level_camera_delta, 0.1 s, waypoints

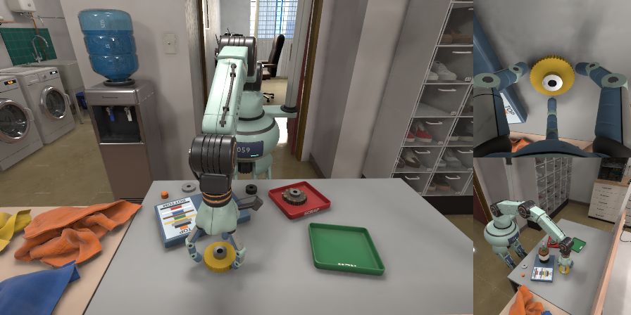R -40 453 399, 0 100 0, -21 0 -98, 83, tips 0 -50 147, 42 25 147, -42 24 147. Base. Camera 480, 0 46 89, 100 0 0

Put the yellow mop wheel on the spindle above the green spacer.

R500507500500500502499t500498500i502501500m497501500 B500500500
